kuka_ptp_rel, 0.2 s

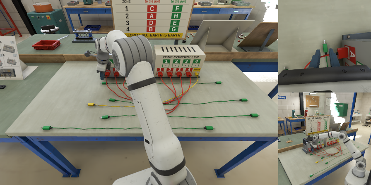R joints -10 36 76 10 56 -67, 717 148 73, 20 18 -96, 94 -32 13, 24. Torso joints 353. Base. Camera 3 125 550, 70 -22 -68, -30 -95 0

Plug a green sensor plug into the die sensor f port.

PTP_REL {A1 -2.78, A2 1.85, A3 -2.90, A4 -8.73, A5 3.35, A6 6.42}
